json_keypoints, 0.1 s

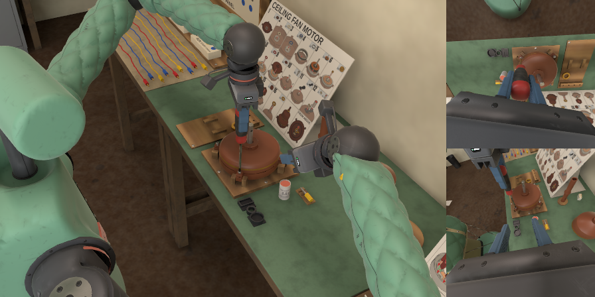R 576 -97 244, 2 77 -64, 100 -2 0, 46. L 547 90 215, -1 0 -100, 29 96 0, 29. Camera 59 -757 963, 35 68 -65, 89 -46 -1
{"right": {"points": [573.7, -188.8, 321.1, 542.4, -96.0, 244.2, 608.8, -97.4, 244.1]}, "left": {"points": [548.7, 90.1, 334.7, 554.2, 113.8, 214.7, 539.8, 67.1, 214.7]}}

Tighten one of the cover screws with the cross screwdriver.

{"right": {"points": [574.6, -188.8, 320.7, 543.3, -95.9, 243.8, 609.7, -97.4, 243.7]}, "left": {"points": [549.2, 91.3, 339.1, 550.3, 100.0, 219.0, 545.3, 80.6, 219.2]}}
